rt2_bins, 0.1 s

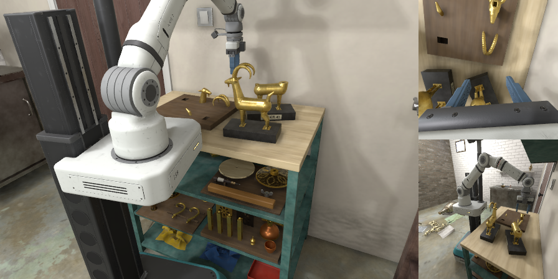R 180 628 196, 0 0 -100, 1 100 0, 70. Base. Camera 451 -588 497, -28 84 -46, 96 29 -6

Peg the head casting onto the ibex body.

0 109 132 124 129 129 121 94 128 128 128
